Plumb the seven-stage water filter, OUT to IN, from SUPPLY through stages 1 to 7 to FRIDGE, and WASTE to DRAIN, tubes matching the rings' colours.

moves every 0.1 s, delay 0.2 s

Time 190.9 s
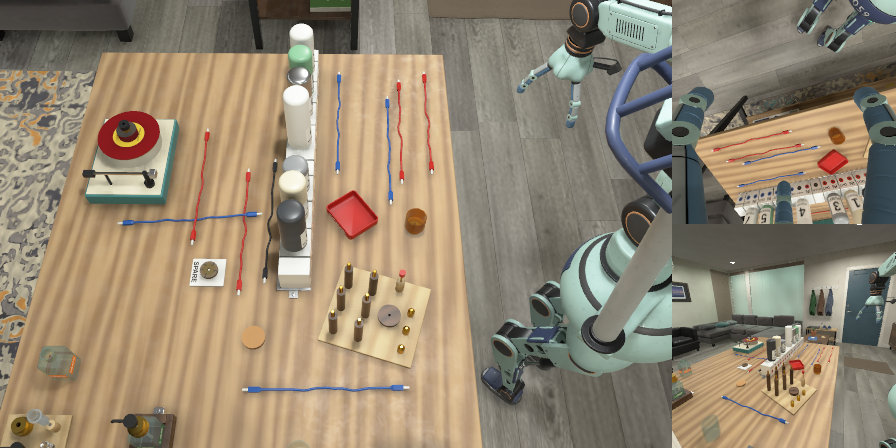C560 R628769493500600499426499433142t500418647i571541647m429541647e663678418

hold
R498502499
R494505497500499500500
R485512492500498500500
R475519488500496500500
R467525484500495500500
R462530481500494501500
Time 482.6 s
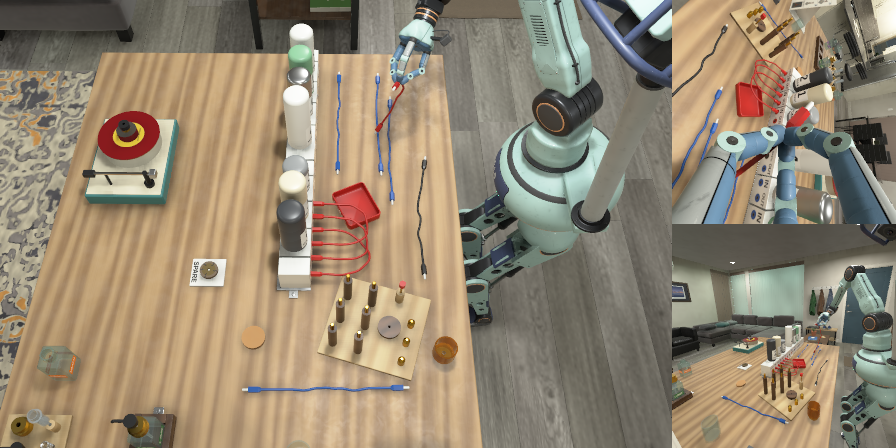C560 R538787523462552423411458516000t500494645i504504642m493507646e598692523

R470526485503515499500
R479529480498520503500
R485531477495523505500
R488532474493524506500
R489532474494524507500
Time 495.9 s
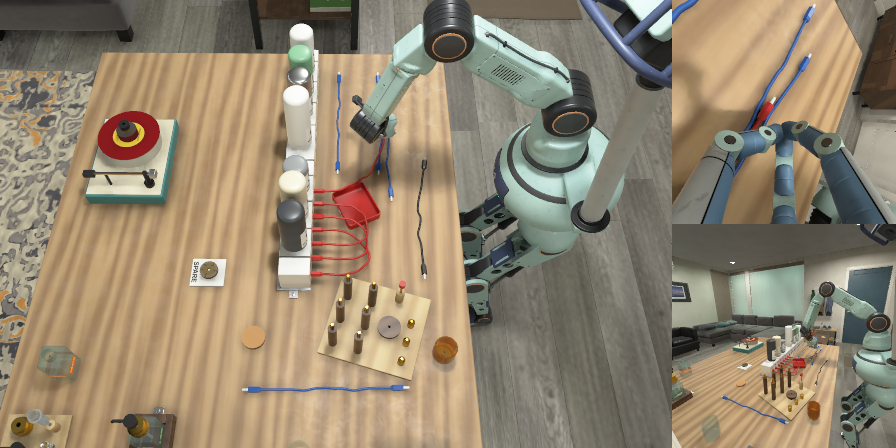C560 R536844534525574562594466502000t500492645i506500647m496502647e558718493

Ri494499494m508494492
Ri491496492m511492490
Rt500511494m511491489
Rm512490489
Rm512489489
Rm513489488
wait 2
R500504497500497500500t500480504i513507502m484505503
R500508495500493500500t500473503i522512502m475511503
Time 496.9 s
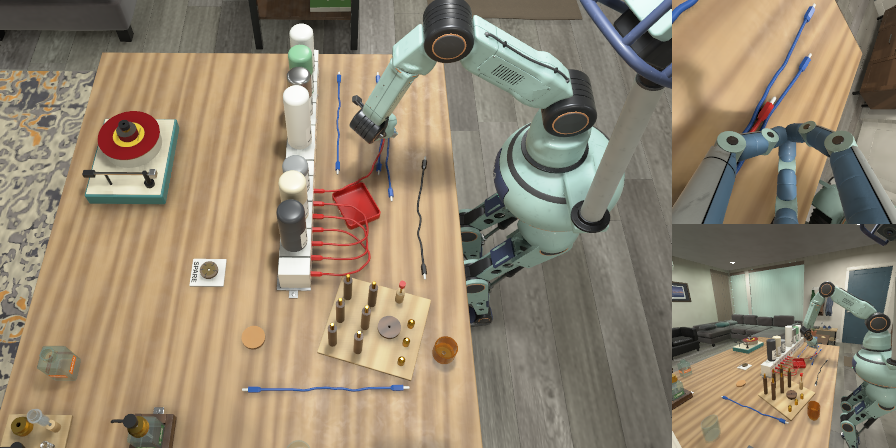C560 R536844534525574562594466502000t500496643i508505645m496507644e558719493

R499513491500489501500t500472503m475511503
R499516489500487501500t500482501
R499515490500488500500t500493500m493503500
R500510493500492500500
R500505497
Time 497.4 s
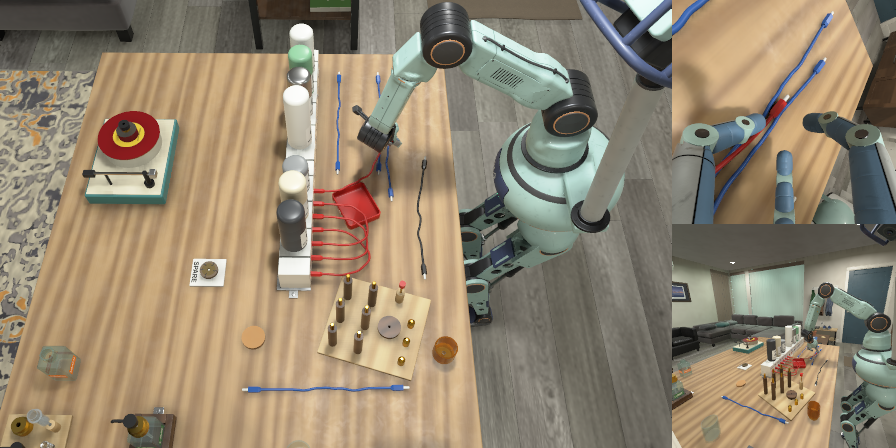C560 R536849531516574565593467516047t500469646i527516647m473516647e556721490

hold
hold
hold
R500499503498505504500
R500499507497510508500
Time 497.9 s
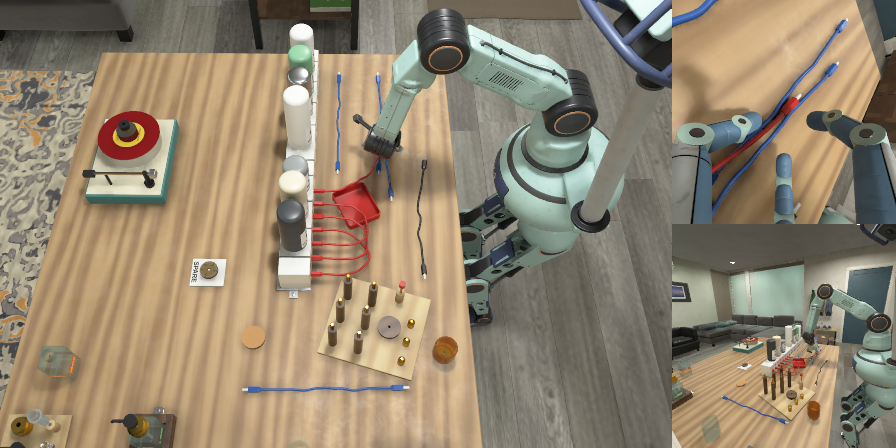C560 R535852529511574566592467522052t500466646i529517647m471517646e555722489

R500499511495515511500
R500499512494519513500
R501498512494521513500
R501498512494520513500
R501498513494520514500
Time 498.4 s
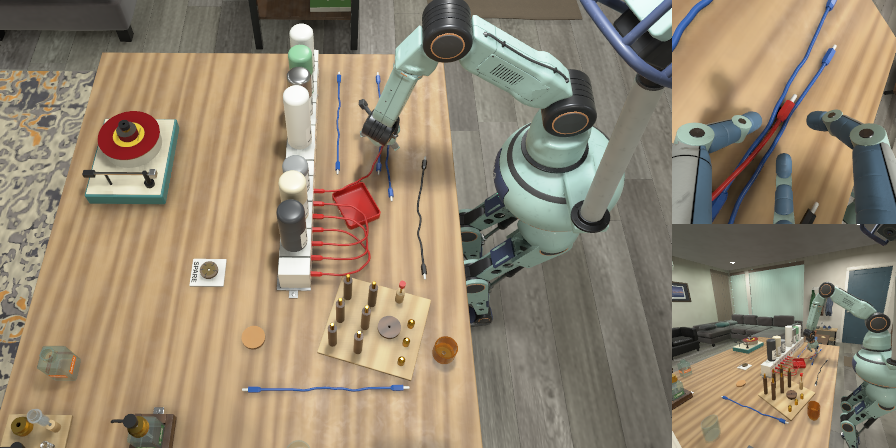C560 R535852533513581557599485499052t500466646i529517647m471517646e557719494

R501498513493521514500
R501498513493521514500
R501499512494520514500
R501500511494519513500
R502501511494517512500
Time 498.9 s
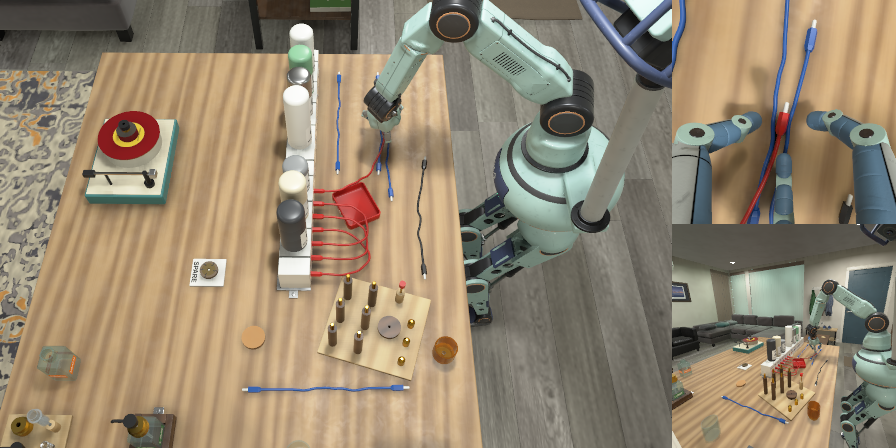C560 R536851540510590542592508462052t500466646i529517647m471517646e562714504

R501506507496511508500
R500510502
R499511500
R500509500500500500500
R500507500
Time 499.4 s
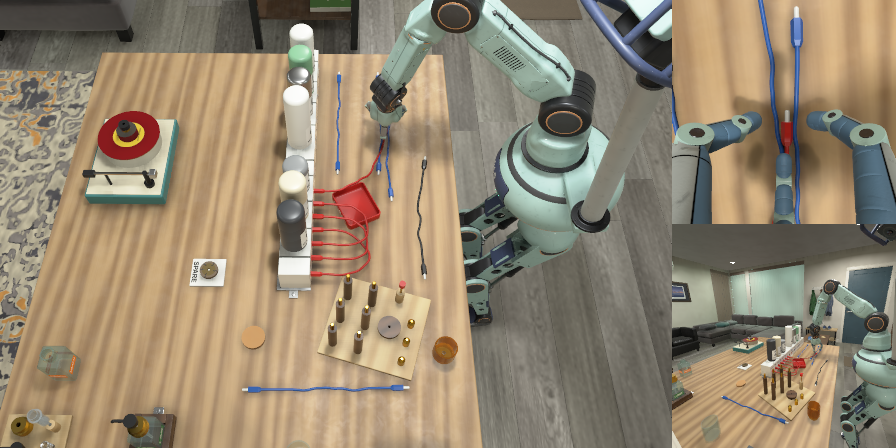C560 R536854543504594534580517442052t500466646i529517647m471517646e564714510

R500507500
R500506500
R500505500
R500504501
R500504501m499501501
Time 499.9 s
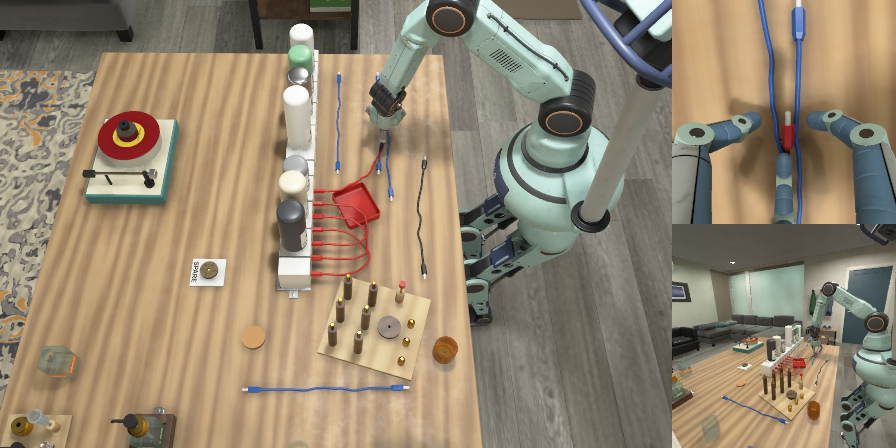C560 R536858543504594534580517442051t500466646i529517647m471516646e562717510

R501504501m498501502
hold
R503503501m497502503
R504503501m496503503
R505503502
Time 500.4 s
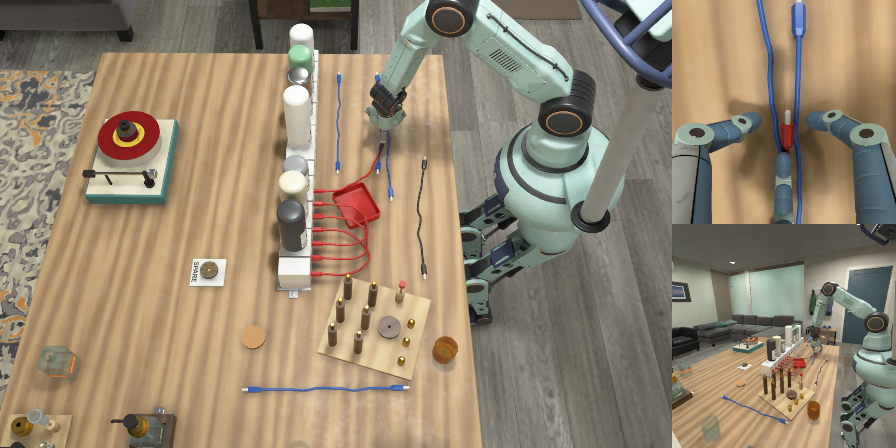C560 R536858542504594533580517442050t500466646i529517647m473515645e561717511

R506503502m496506503
R506503501m497508503
R505502501m497510503
R504499501m498512503
R503493501m497513503
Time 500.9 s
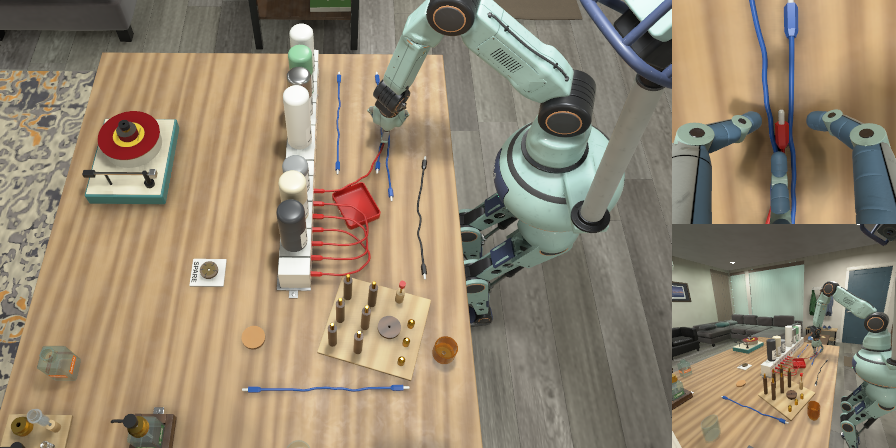C560 R538858542503594533580517442050t500466646i529517647m471511646e562716511

R501485501m496511502
R500480500m497506501
R500485500m500498499
Rm502494498
Rm502493498
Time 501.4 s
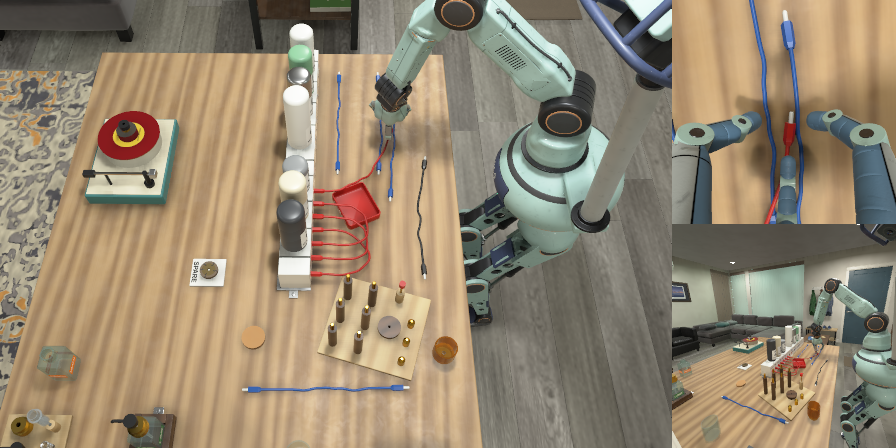C560 R539851543504594534580518442056t500466646i529517647m468524649e566712510

hold
Rm501498500
R500498498501498499500m501499500
R500494497502496497500
R500489494503491494500
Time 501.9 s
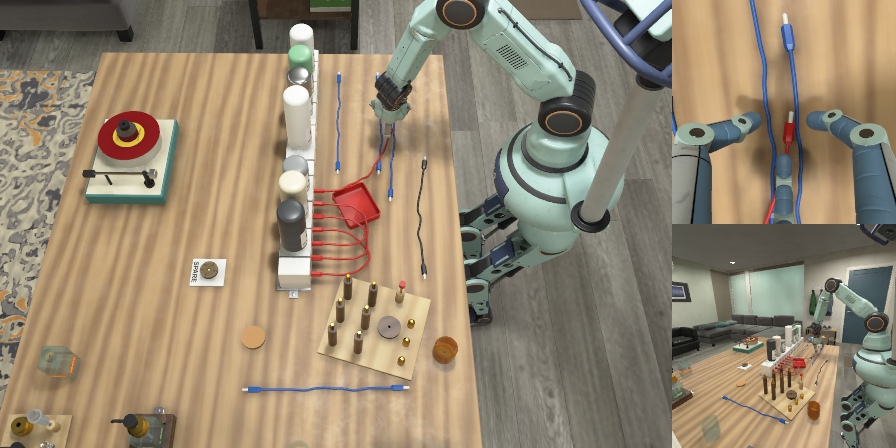C560 R539851543504594534580517443052t500466646i529517647m470517647e566711509

R499484490504487491500
R499481488505483489500
R499483487506481487500
R500490487507480486500
R499499488507480486500
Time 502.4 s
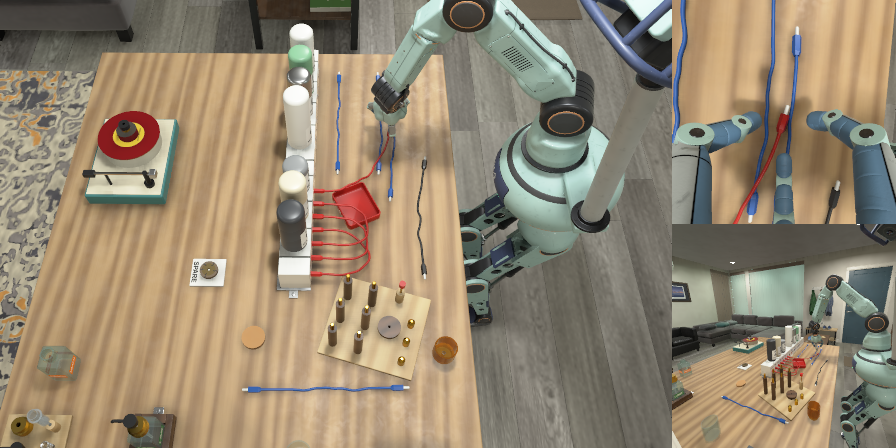C560 R539843538509590542593508464052t500466646i529517647m470517647e568707504

R499508490506480487500
R499514491506480487500
R500517491506480486500
R500516491506481487500
R500514492505482489500
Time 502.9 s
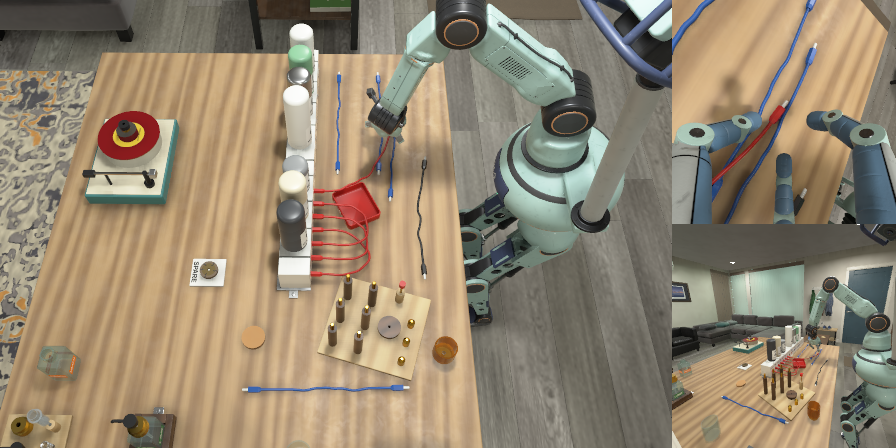C560 R539845533512581557599485501052t500466646i529517647m470517647e563711496

R500512493504485491500
R500509496503490494500
R500505498502494496500
hold
hold
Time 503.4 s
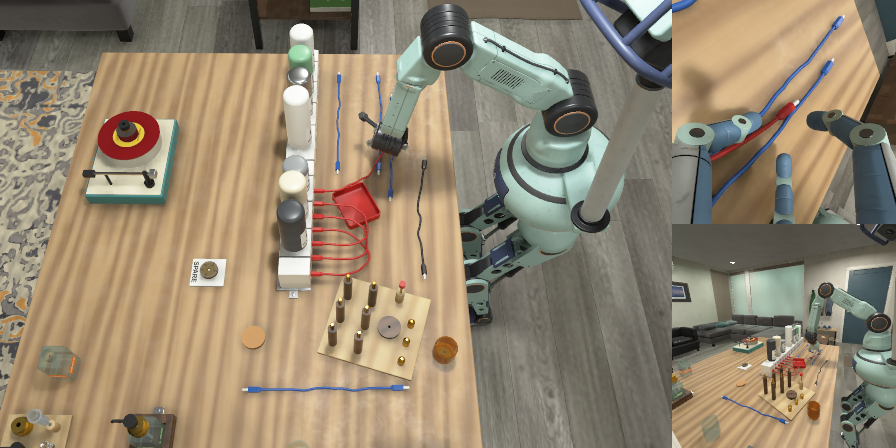C560 R539851530509575566591467524052t500466646i529517647m470517647e557720490

R500502501500501500500t500505500i495497500m505497500
R500505503500503500500t500511500i490494500m510494500
R500508505500505500500t500508500i493496500m507496500
R499510507500505501500t500509497i487492495m513492495
R499512506500504501500t500503501i497498500m504498500
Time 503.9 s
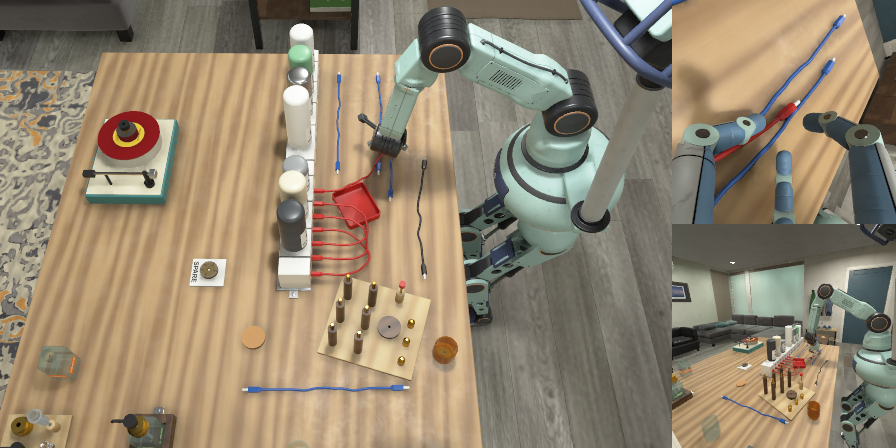C560 R539853531511574566591466523039t500473646i524514647m476514647e555722490

R500511504500503500500t500511496i486492493m514492493
R500507502t500500502i502501502m498501502
R500504501t500508497i490494496m510494496
Rt500495503i506504504m493504504
hold
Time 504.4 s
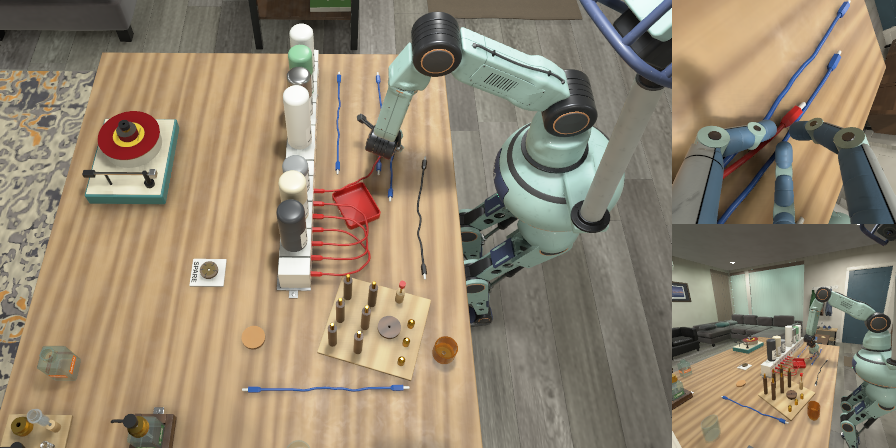C560 R539858533514574566593466518018t500482645i514508644m486508644e552727492

Rt500495502i507504503
hold
R500501500
hold
R500502500
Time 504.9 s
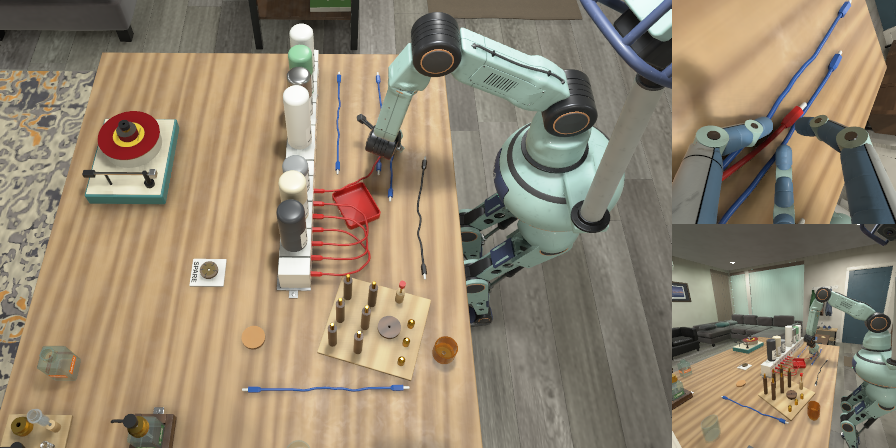C560 R539858533514574566593467518027t500478647i518511647m481511647e552727492

R500503500
R500503500
R500500500t500499500
R500499501
hold
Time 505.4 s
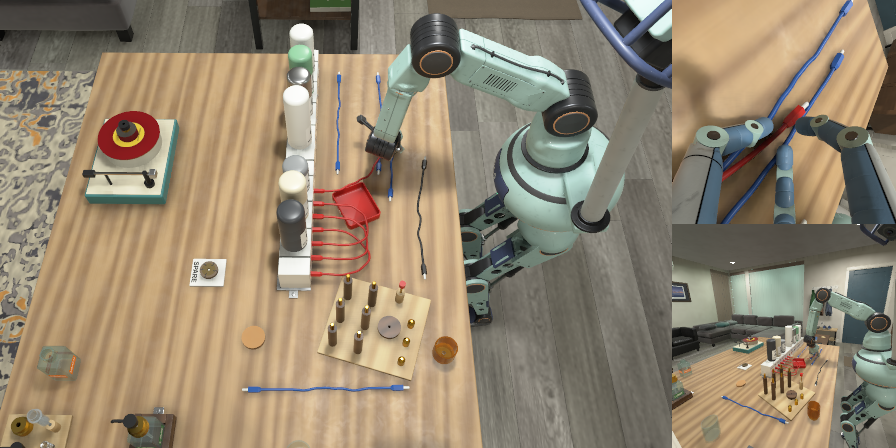C560 R539859533514574566593467518027t500479646i519511647m482512646e552728492

hold
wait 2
R500502500t500505500i496497500m504497500
R500503500
R500503501m504497500
R499504501t500505500i495498500m504497500
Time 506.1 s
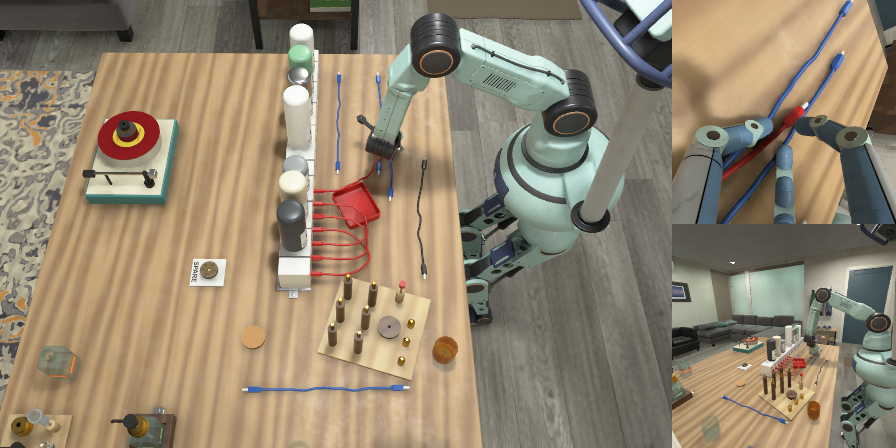C560 R539859533514574566593467518025t500480646i518510647m483511647e552728492

R499504501t500504500i495498500m504496500
R500505501t500504500i495498500
R500505501t500504501i495497500m503495500
R501505501t500503501i495497500m502495500
R501505501t500503501i495497500m502495500
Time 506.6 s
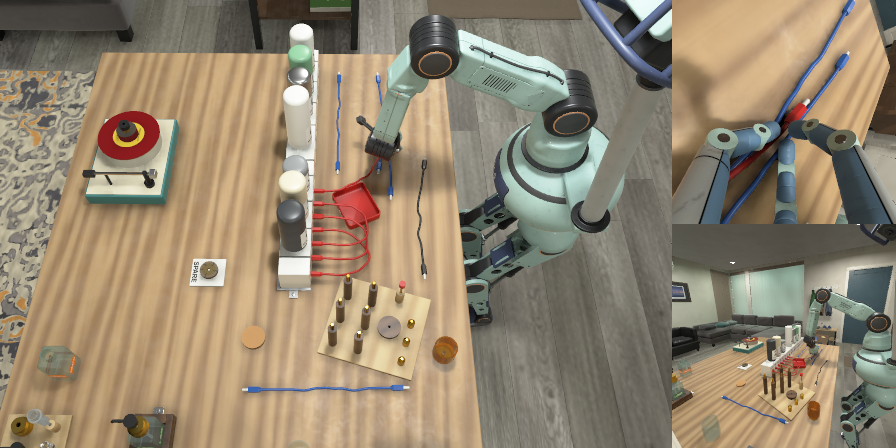C560 R538860533514574566593467518010t500488646i511507647m490509646e551729492

Rt500504501i495497500m502495501
Rt500499500i495497499m502495500
Rt500498500i494496499m499496500
R502501502i494496499
R501495502t500515493i481489487m517486488
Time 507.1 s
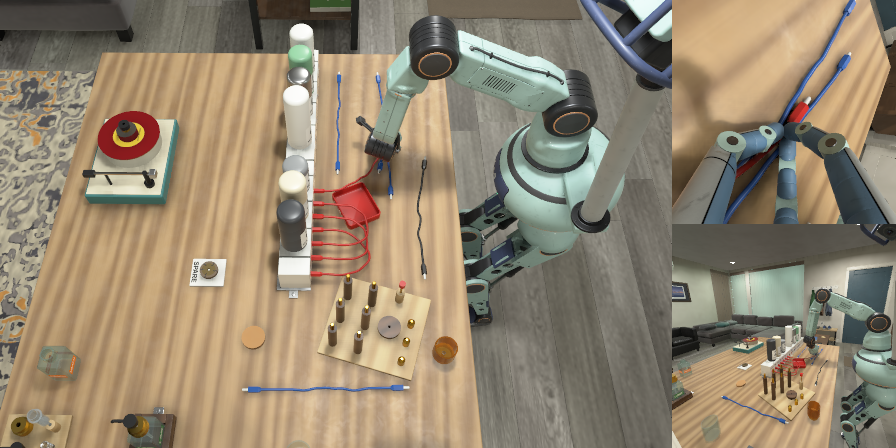C560 R538860533514574566593467517002t500491647i506504648m493508647e551729492

R501487501t500528482i468482468m532478470
R501479500t500537470i461478449m541475452
R500473500i461478450
R500471500t500535471
R500476500
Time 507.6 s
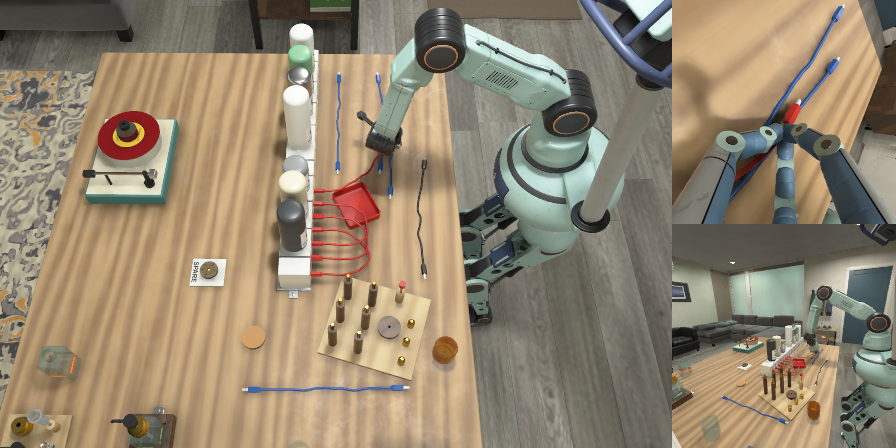C560 R539854533514574566593467518000t500493646i503501647m494505646e554724492

R500483500
R500491500500501500500
hold
R500500501
hold
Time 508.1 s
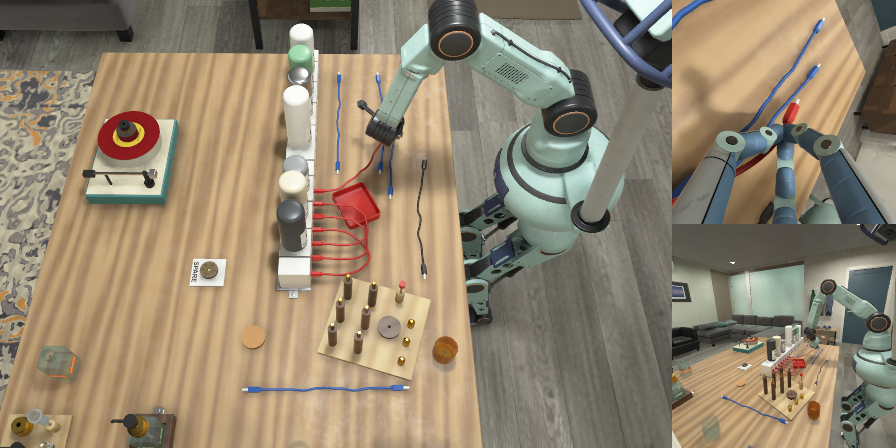C560 R539844533514574565593467517000t500493645i503501647m495505646e560715492

hold
Rt500517490i472484472m528482474
Rt500513492i498499496m512491490
hold
Ri496498495
Ri493496493m513490489
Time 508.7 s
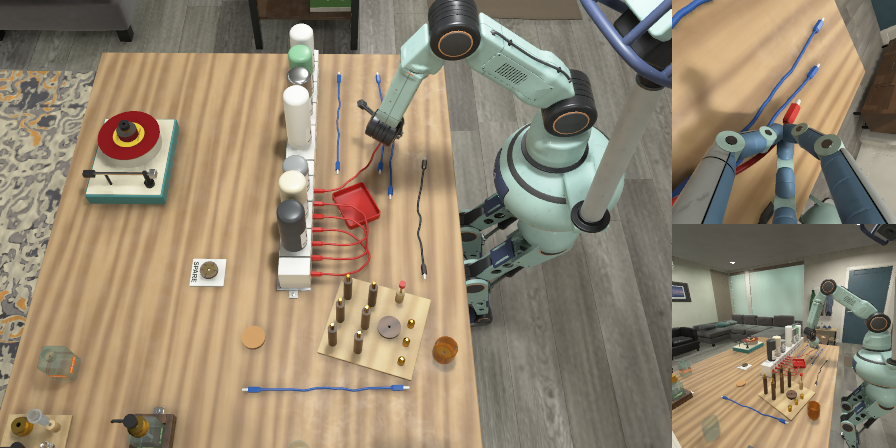C560 R539844533515574565593467517000t500492646i504502646m494505646e560715492

Ri492495493m513489489
Ri492495493m513489488
Rm514489488
hold
Rm514488487
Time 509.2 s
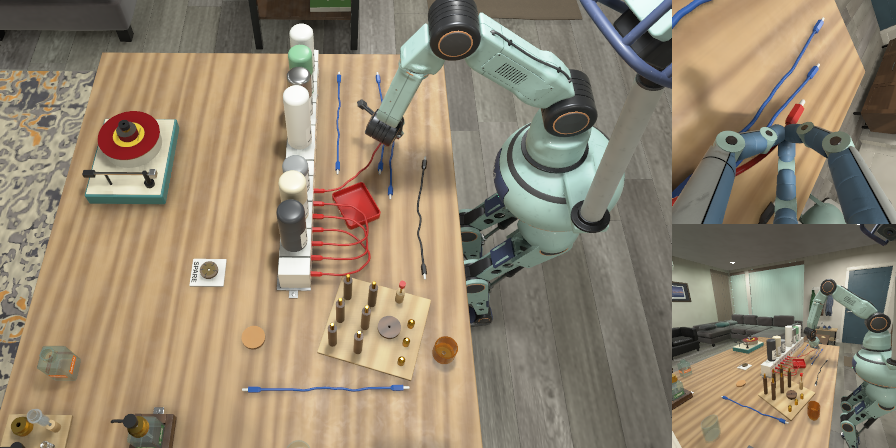C560 R539844533515574565593467517000t500494645i506504645m494507645e560715492

hold
hold
Rm515487487
R499500499500498500500
R498500498500496500500
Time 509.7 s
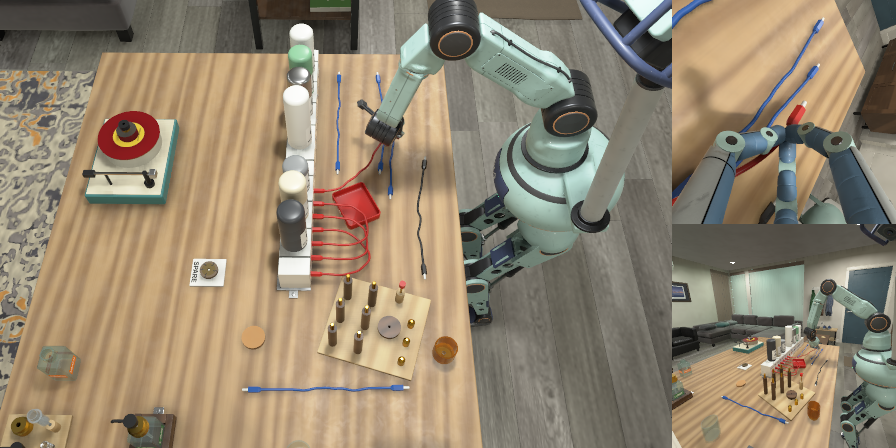C560 R539844533515574565593467517000t500495644i506505644m494508644e560715492

R496500495501492500500
R492500492502487500500
R489500489502482499500
R486500487503477500500
R486500486503475500500
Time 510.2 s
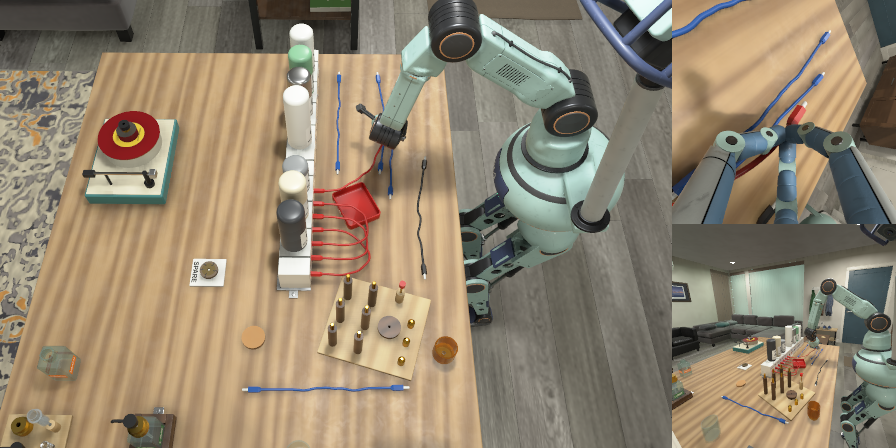C560 R536844531507573568590466527000t500495644i506505644m494508644e560715490

R486500486503475501500
R485500486503475501500
R485500487503475501500
R485500487503475502500
R485500487503475502500
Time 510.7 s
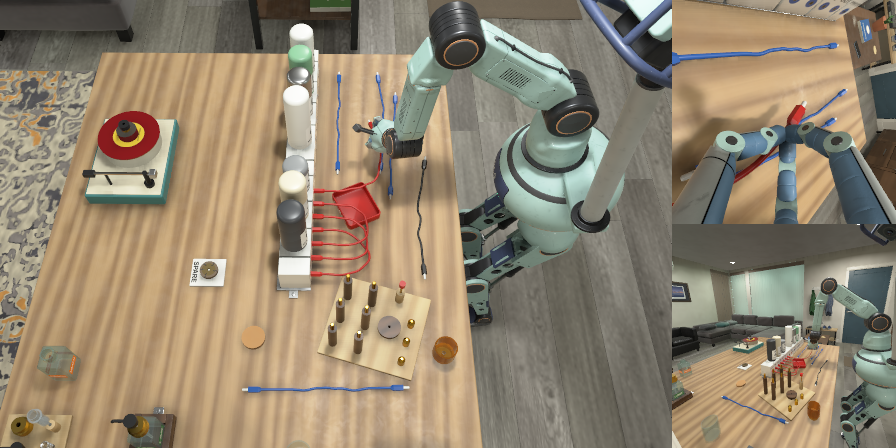C560 R528844524476569568570464562000t500495644i506505644m494508644e561715485

R485500487503475502500
R485500487502475502500
R485500487502475502500
R485500488502475503500
R485500488502475503500
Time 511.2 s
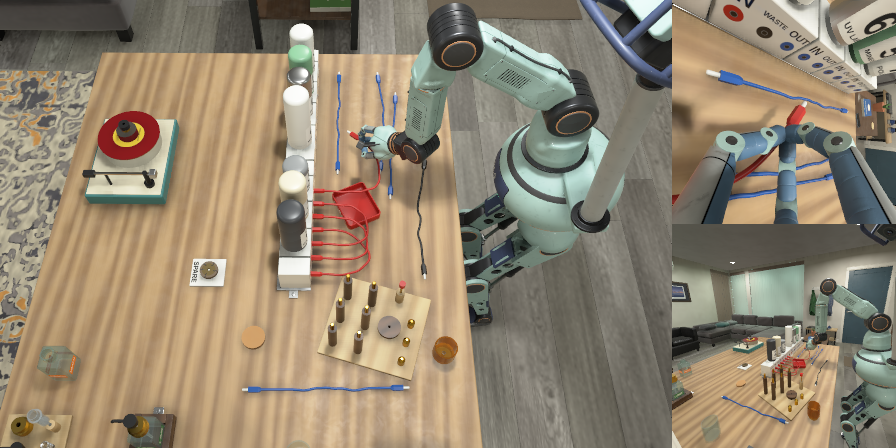C560 R519844517445565552535462585000t500495644i506505644m494508644e560716486

R485500488501475503500
R485501489501475503500
R485503490501476503500
R487507492500481503500
R490512494500487502500
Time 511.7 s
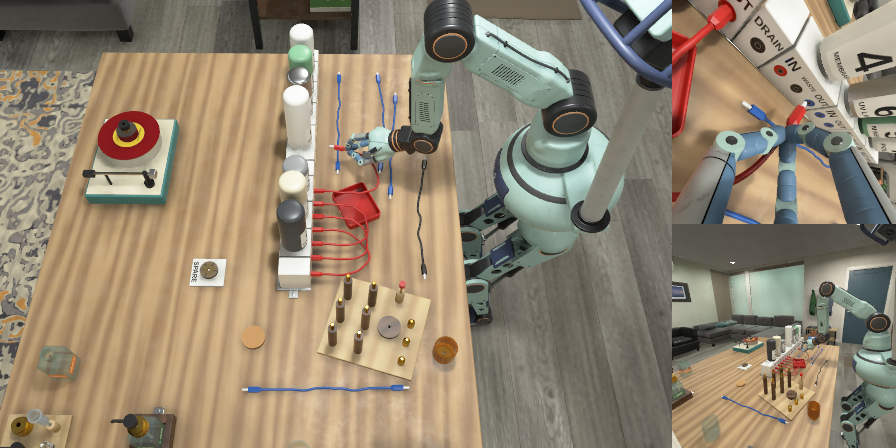C560 R510844509424560523496460591000t500495644i506505644m494508644e558719494

R492515496500492501500
R495517498
R497515499
R498510499
R499505500
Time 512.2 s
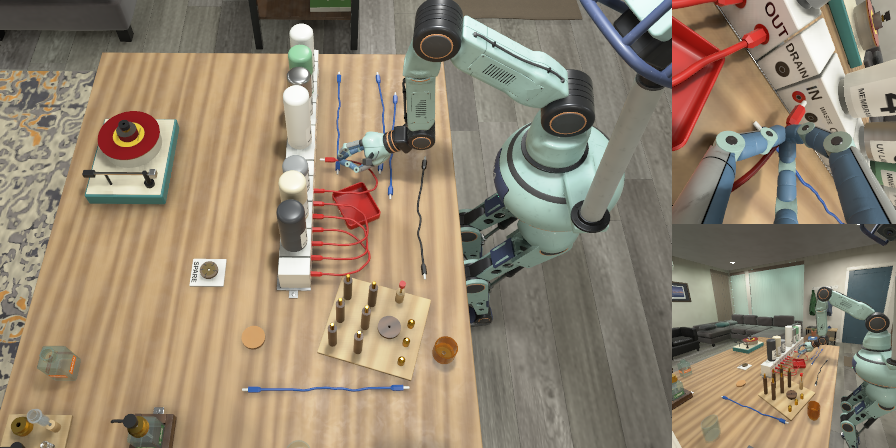C560 R505850506419558506477459588000t500495644i506505644m494508644e553727501

hold
R500500500
hold
hold
hold
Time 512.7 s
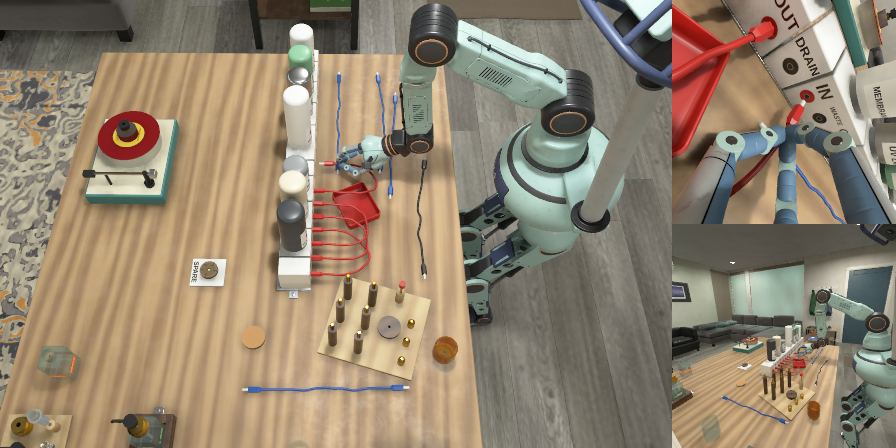C560 R504853506419558506477459588000t500495644i506505644m494508644e552729501

R499500500
R497499499
R496499498500501500500
R496499498500502501500
R496499499
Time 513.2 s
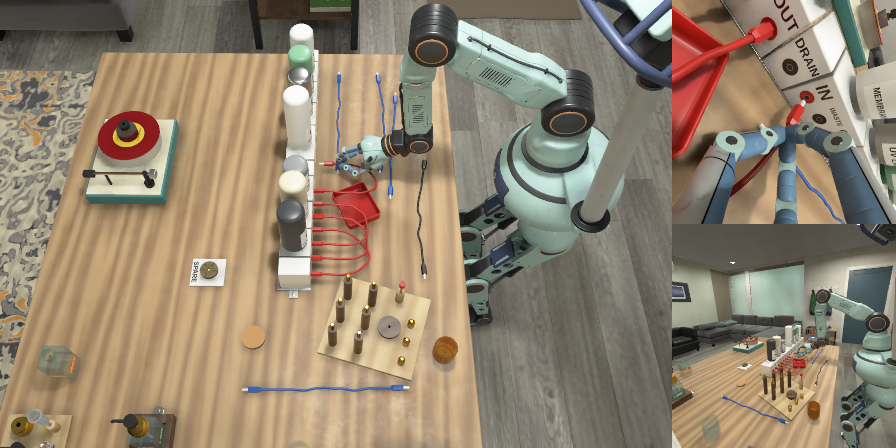C560 R504853505419558506477459588000t500495644i506505644m494508644e552729501

R496501501
R496502502
R495503502
R495501501
R495500500
